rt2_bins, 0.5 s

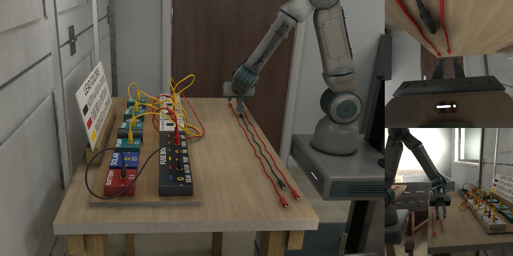R 389 -218 833, 0 -82 -57, 100 0 -1, 22. Base. Camera 672 1223 1266, -8 -93 -36, -100 7 3

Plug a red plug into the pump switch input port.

0 130 94 102 128 128 128 204 128 128 128
